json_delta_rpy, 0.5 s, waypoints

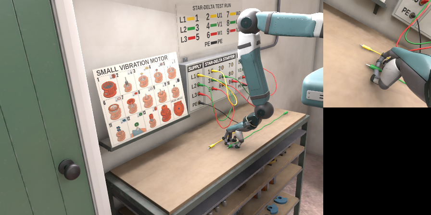R 449 102 870, 4 26 -97, 99 -14 0, 0, tips 19 35 105, 21 56 107, 7 43 66. Camera -183 1025 1472, 72 -61 -33, -66 -74 -9

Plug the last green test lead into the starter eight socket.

{"arm": {"position": {"x": -4.9, "y": -0.7, "z": 40.1}, "rotation": {"roll": 0.0, "pitch": 0.0, "yaw": 0.1}, "thumb": {"thumb_x": 0.7, "thumb_y": 6.8, "thumb_z": -3.3}, "index": {"index_x": -1.0, "index_y": -5.4, "index_z": -2.4}, "middle": {"middle_x": 0.0, "middle_y": 1.0, "middle_z": -3.0}}}
